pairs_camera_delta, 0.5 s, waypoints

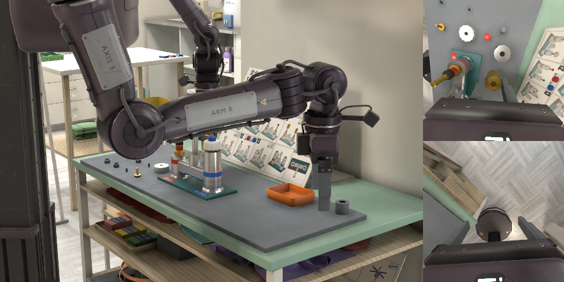R 202 97 1306, 1 97 25, -4 25 -97, 110. L -11 -17 1972, 1 97 25, 72 -18 67, 34. Base. Camera 608, -2 -97 -25

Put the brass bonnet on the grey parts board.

R: position x=+0 y=+0 z=+0 | L: position x=+11 y=+60 z=+24 rotation rx=+0.5 ry=+6.4 rz=+1.5 grip=-11 | base forward=+0 left=+0 turn_left=+0.0
